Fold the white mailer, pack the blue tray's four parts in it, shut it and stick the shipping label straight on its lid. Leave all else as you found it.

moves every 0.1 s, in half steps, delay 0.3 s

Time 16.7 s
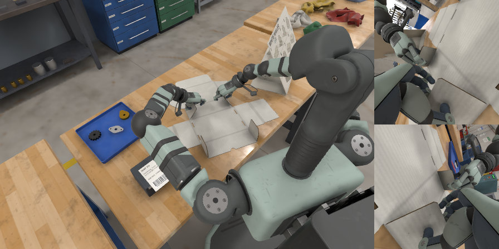C550 R523693452478594527407489464028t514512590i513568591m505538563r491534556e603617407 L493695440504597525405512471028t513488590i513432591m505463563r492466556e455626357

R489516496 L512516501t500501500
R493512495t499500500 L509512500t500499500
R495508494 L506510499
R496504495t499501500 L506504499t500499500
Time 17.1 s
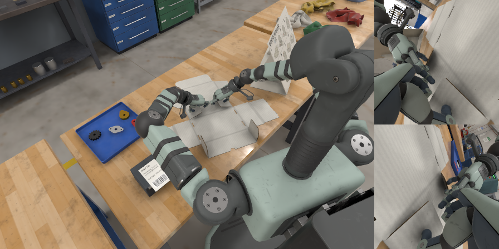C550 R520698449478594527407489464030t514509591i513568591m505537562r491534556e600620408 L497700441504597525405512471030t514491591i513432591m505463562r492466556e457629359

hold
Ri500503500 Lt500499499i500498500
Rt500502500 Li500497500
R498498496t500502499 L504498498t499499499
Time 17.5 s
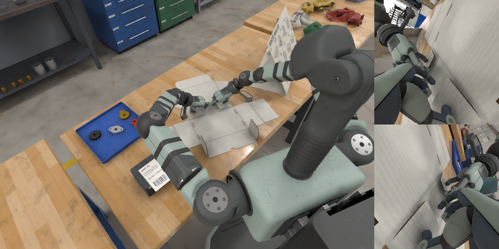C550 R519700449478594527407488464029t513509591i513566592m505537562r491534556e599621408 L498701441504597526405512470029t513490591i513434592m505463562r492466556e457630360

R509470500i500504499 L493470495
R525438506t500501499 L477438489
R544418508i500501500 L460418482
R557414508t500499500i500499500 L449418472i500501500
R580436495497500499500i500498500 L436442451495500498500
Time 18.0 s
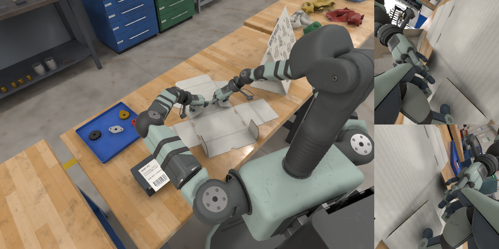C550 R521696450478594527407488464028t513512590i513569591m505537562r491534556e600620408 L496697441505597526405512471029t513489590i513431592m505463562r492466556e457629359

R602464477495500498500i500498500e584474473 L424470430489500496500
R613488463492500497500 L422498416487500495500
R617504457489500496500 L425516405485500496500
R618518463481500493500 L424522403485500496500t501500500e458508440
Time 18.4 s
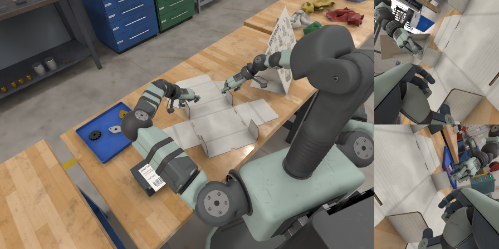C550 R536681450478594526407489464028t513511590i513568591m505537562r491534556e612609403 L484683432505597523405512470028t512489590i513432592m505463562r492466556e451619350

R618528472473500491500 L424526403484500494500
R610540485468500489500 L428530410484500494500
R599550492468500489500 L435536420487500495500
R564558496479500493500 L459548447492502497500
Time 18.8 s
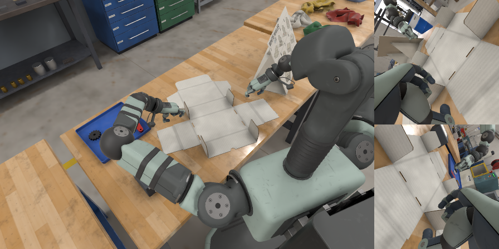C550 R562682442482597516407488466028t513511590i513567591m505537562r491534556e631606395 L467686412509599513406512469028t513489590i513432592m505463562r492466556e440618335

R530560497489500496500 L482556476496502500500
R511540499 L494538492
hold
hold
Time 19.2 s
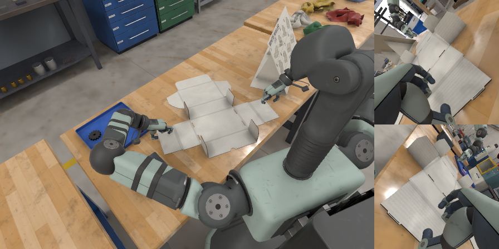C550 R580694440488599497406487468028t513511590i513567591m505537562r491534556e636612396 L455696397512599505406513468028t513489590i513432592m505463562r492466556e435620326

hold
hold
L502500499
R501508497 L502508499
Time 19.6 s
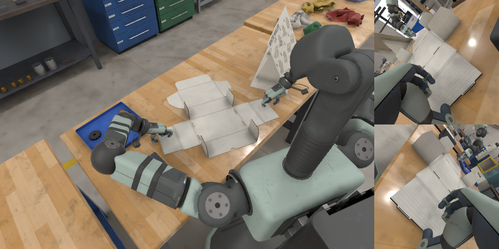C550 R581697440488599496406488468028t513511590i513567591m505537562r491534556e635615398 L455699396512599504406512468028t513489590i513432592m505463562r492466556e435622327

R501522497 L501518497
R501526497 L501522497
R500520496 L503520496
R497510495 L505512497
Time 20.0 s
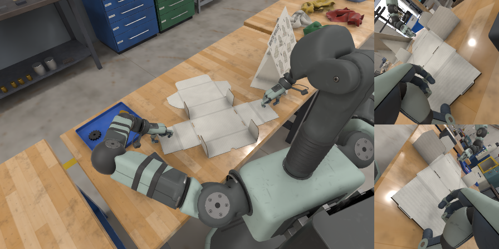C550 R581699440488599496406488468028t513511590i513567591m505537562r491534556e635615398 L455700397512599504406512468028t513489590i513432592m505463562r492466556e434622327

R493504495 L509502500
R488504494 L512502503t500501500
R488504494 L511502504
R493500495 L507498501
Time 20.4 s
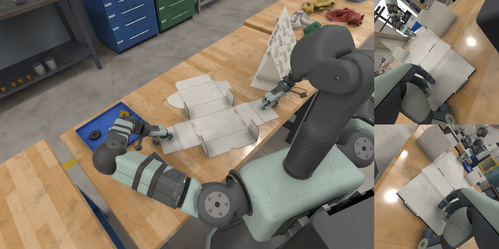C550 R580702440488599496406488468028t513511590i513567591m505537562r491534556e634617399 L455704396511599504406512468028t513488590i513432592m505463562r492466556e434624328

R496494495 L504492500t499500500
R496486497 L504484500
R496478495t499501500 L505476497
R495470494t499501500 L508470498
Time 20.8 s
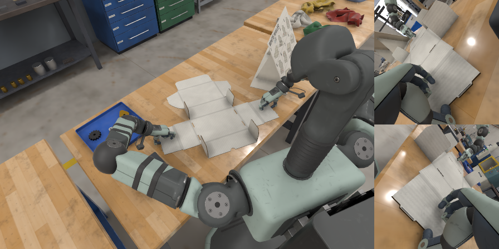C550 R578702439489599496406488468029t513511591i513567591m505537562r491534556e633617399 L457703397511599504406512468029t513490591i513432592m505463562r492466556e435624328

R489462492 L513464500
R480458492t499502499 L520458504t500498499
R472456489 L528454507t500496499
R466456485t499504498 L536456509
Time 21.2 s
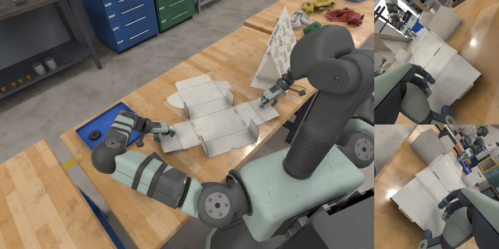C550 R578697439489599496406488468030t513509591i513567591m505537562r491534556e634614398 L458698397511599504406512468031t513491591i513432592m505463562r492466556e435622327

R459462484t499505498 L541464511t499495498
R454472482t499506498e491492500 L546474513
R448482481 L552484515t500495498e505504515
R447496481 L553496517t500496499
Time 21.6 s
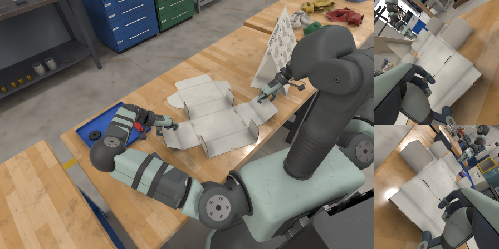C550 R573688437489599496406488469031t513508591i513567591m505537562r491534556e633609396 L463689399511599504406512468031t513492591i513432592m505463562r492466556e436617326

R447512483t500502499 L550512516
R453524485 L545522516
R461532488t500498501 L540530514t501503501
R471536490t500494501 L532536511
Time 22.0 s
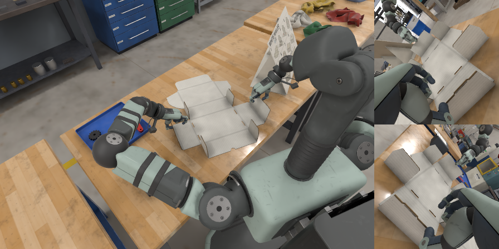C550 R562683434489599497406488468025t513515589i513567591m505537562r491534556e631606396 L474684402511599505406512468025t512485589i513432592m505463562r492466556e437616329

R476536492t500491502 L526538508t501509502
R488496493 L512498501t500506501
R514452498t499497500 L488452488
R525424501t499498500 L480424485
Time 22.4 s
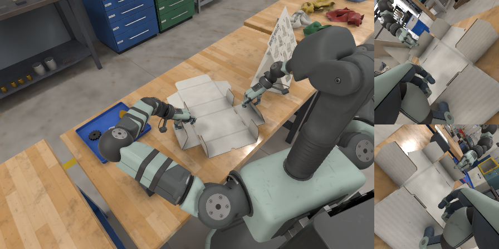C550 R554689431489599496406488468026t513513590i513567591m505537562r491534556e626608399 L482690406511599503406511468026t513486590i513432592m505463562r492466556e439618334

R513418500 L491418491
R500438500 L500438500
R498472501t501501500 L501472502t500499500
hold
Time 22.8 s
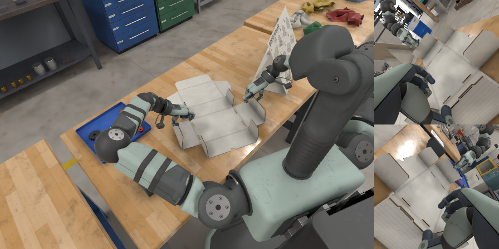C550 R556678431488599496406488468030t512510591i513567591m505537562r491534556e628605396 L480679404511599504406512468030t513491591i513432592m505463562r492466556e439614331

Lt500498500
Rt500501500
L501498497
hold
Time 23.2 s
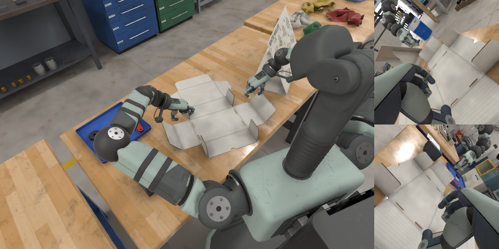C550 R556672432489599496406488468029t513510591i513567591m505537562r491534556e629602394 L480674405511599504406512468030t513490591i513432592m505463562r492466556e440611329

R500498496
hold
hold
hold
Lt500501501i500499502m500500501
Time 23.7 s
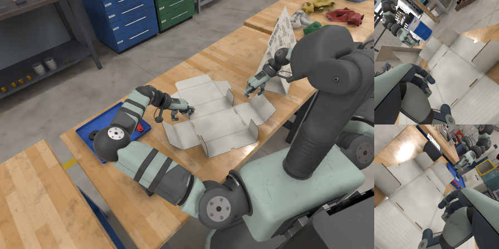C550 R556672431489599496406488468028t513511591i513567591m505537562r491534556e629602393 L480673405511599504406512468028t513489591i513432592m505463562r492466556e440611329

Lt501504506i500495508m500499510r500501504
Lt502511512i502487513m499492527r499499521
Lt500517511i503484510m498468539r498477542
Lt499516507i504488505m499450532r498454542
Lt499510502m500462517r499446524
Li502496500m500477503r500467506
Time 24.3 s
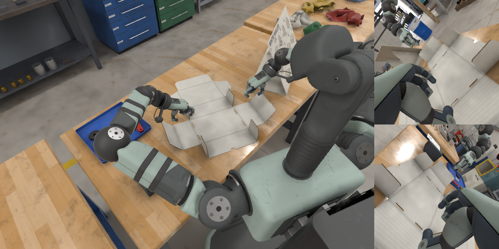C550 R556672431489599496406488468028t513511591i513567591m505537562r491534556e629602393 L480673405511599504406512468036t514493597i513425600m505463573r492468562e440611329

Lt500502499m500489499r500485498
Lr500493499
Rt500500501i500501502m500500501
Rt501497506i500506508m500501510r500499504
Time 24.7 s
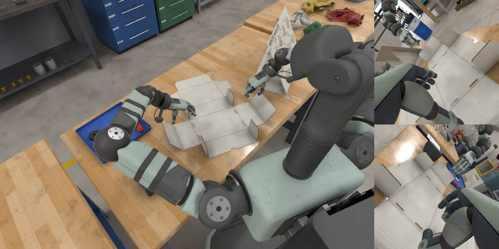C550 R556672431489599496406488468028t513511591i513567591m505537562r491534556e629602393 L480673405511599504406512468081t513509604i517412605m504418606r490417603e440611329

Rt502489512i502514513m499508527r500501521
Rt500482511i503517510m498532539r498523542
Rt499483506i504512505m499550531r498546542
Rt499490502m500538517r498554524
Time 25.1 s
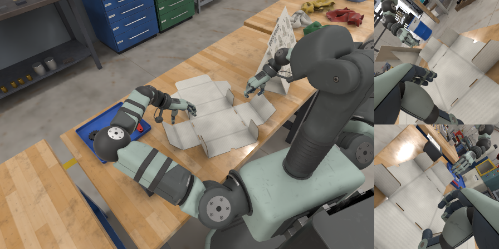C550 R556672431489599496406488468030t513510592i513569594m505536565r491533556e629602393 L480673405511599504406512468081t513510603i518412605m503411605r490410602e440611329

Ri502503500m500523502r500533506
Rt500498500m500511500r500515498
Rr500507499
Rt499504501i500496501m500499500r500501499 Lt500495501i500501500m500502500r500501500
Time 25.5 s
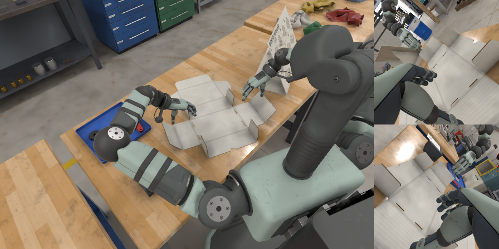C550 R556672431489599496406488468079t513492604i517587604m503579606r489572604e629602393 L480673405511599504406512468081t513510603i518412605m503411605r490410602e440611329

R500502487t499508501i500492501m500492500r500495500 L512504503t500492502i500505501m500505501r500505500
R500504473499500498500t500511501i500489501m500489500r500491500 L529510508501500502500m500506500
R502506463498500496500t500511500i500489500m500489500r500490500 L542514513503500505500m500505500r500505500
R502506454497500495500t500510500i500489500m500489500r500489500 L552516515501500506500i500498499m500505500r500505500
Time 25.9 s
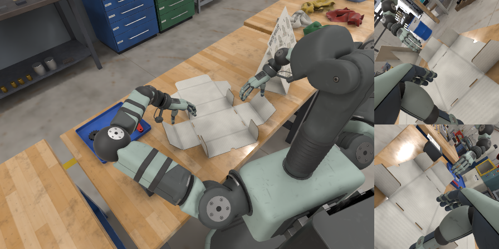C550 R556672431489599496406488468080t513491604i518588604m503588606r489588602e629602393 L480673405511599504406512468081t513510603i518413605m503411605r490410602e440611329

R502508448497500495500t500510500i500489500m500489500r500489500e511496490 L557520517501500506500i500497498m500503500e518508538
R500510445497500495500t500511500i500489500m500489500r500489500 L561520520503500507500i500497498
R499510443497500495500t500511500i500490500m500489500r500489500 L561522520503498507500i500497498
R499508443496500495500t500507499i500496499m500498499r500493500 L561522520503500505500t500495501i500495499m500502500
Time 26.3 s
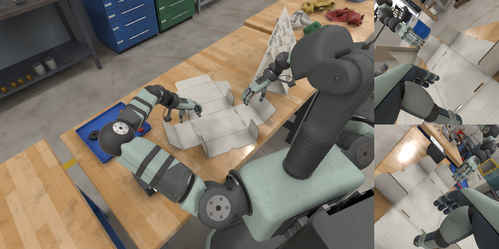C550 R556674424491599495406490468058t513504605i517574605m504575606r489576602e630600391 L488677408508600504406509468071t513503605i517421607m504417605r490417602e443611334

R501510442496500495500t500498500i500499500m500499500r500499500 L562520519503500505500t500501500i501492498m499500500
R500510445497500495500t500499500i500498500m500498500r500499500 L561520521503500505500t500500499i501496498m499500500
R500508449497498495500t500502500r500498500 L555520518503500505500i500500499m500499500
R499506456497498495500t501516497i500493499m500496499 L549518514503500505500i500503499
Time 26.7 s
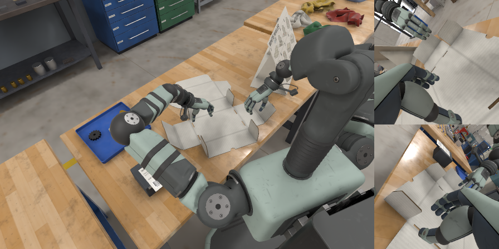C550 R556676412495600492405493468034t513516605i517562605m504563605r489563602e633598388 L501682413503600506405505468069t513502605i517420607m504420605r490419602e448611343

R498506463498500496500t500501500i501500500m500499500r500499500 L539514512502500504500i500502500
R499504470498500496500t500499500i500501500 L531510509502500504500i500502500
R500500482 L518506505
R501500493 L506500499
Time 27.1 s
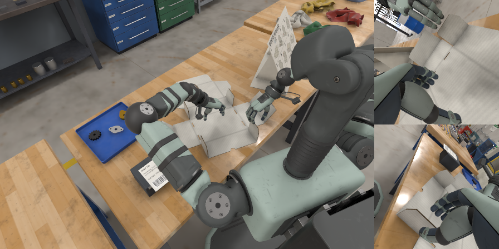C550 R556678401499600490405496468029t513519604i517560605m504561605r489561602e634596386 L514686417499600508405501468070t513501604i518418605m503419605r490419602e456612352

hold
L499498498
R499498498
hold
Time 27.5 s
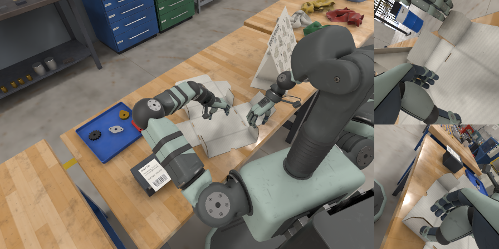C550 R557679397501599489405498468030t513518604i517560605m504561605r489561602e634596386 L518688419497600508405500468070t513502604i518420605m503419605r490419602e460612355

hold
R497498499 L498500496
hold
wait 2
R499516494t500502500i500498500m500497500r500497500 L499518498e497518508
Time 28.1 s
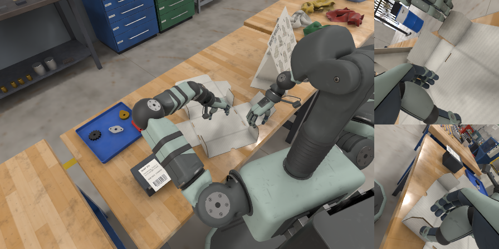C550 R556679397501599489405497468030t513518604i517560605m504561605r489561602e634596386 L518688419497600508405500468070t513502604i518420605m503419605r490419602e459612355

R498534492t500504500i500496500m500495500r500495500 L499538498
R498540496m500495500r500495500 L500546500
R499536498t500504500i500496500m500495499r500495500 L500544500
R501528497t500503500i500496500m500495499r500495500 L499534498
R501522497t500503500i500496500m500495500r500495500 L500524496
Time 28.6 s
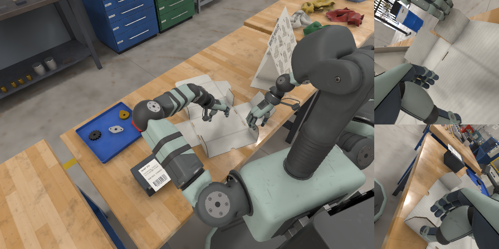C550 R556683396501599489405497468027t513519604i517559605m504558605r489559602e633597388 L518692419497600508405500468070t513502604i518420605m503419605r490419602e459615356

R501512497t500504500i500496500m500496500r500495500 L500522496
R499504498i500496500m500496500r500495500 L499520498
R499502498t500504500i500496500m500495500r500495500
Rt500504500i500496500r500494500 L496520497i500498500
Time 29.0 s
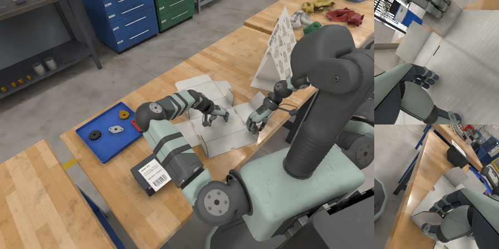C550 R556690396501599489405497468017t513523604i517554605m504552605r489553602e631600391 L518700419497600508405500468070t513502604i518420605m503419605r490419602e459619358

Rt500504500i500496500m500496500r500494500 Lt499500501
R499498503t500504500i500496500m500495500
R497492508497500499500t500504500i500496500 Li500497500
R494486514494500496500t499500500i500495500
